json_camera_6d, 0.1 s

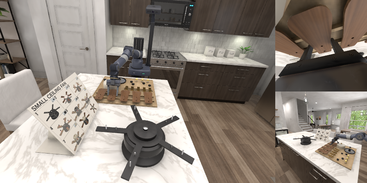R -209 24 1148, -7 100 -3, 100 7 1, 63. Base. Camera 614, 7 -88 -47
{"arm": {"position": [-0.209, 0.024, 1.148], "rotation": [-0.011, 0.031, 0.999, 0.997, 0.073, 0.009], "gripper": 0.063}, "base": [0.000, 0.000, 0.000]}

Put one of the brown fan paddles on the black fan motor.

{"arm": {"position": [-0.207, 0.003, 1.136], "rotation": [-0.024, 0.025, 0.999, 0.997, 0.080, 0.022], "gripper": 0.051}, "base": [0.000, 0.000, 0.000]}
